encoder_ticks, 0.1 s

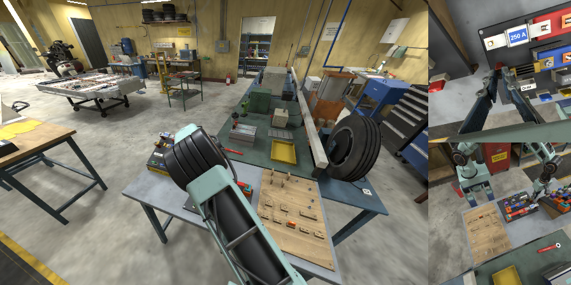R joints -66 53 -34 76 31 61 27, 442 435 83, -1 0 -100, 1 -100 0, 12. Torso joints 400. Base. Camera 1 167 692, 75 30 -59, 37 -93 0
1293,2650,1658,2910,2406,2742,2352,12,400,0,0,2048

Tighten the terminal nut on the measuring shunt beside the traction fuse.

1289,2649,1655,2913,2401,2736,2350,22,400,0,0,2048
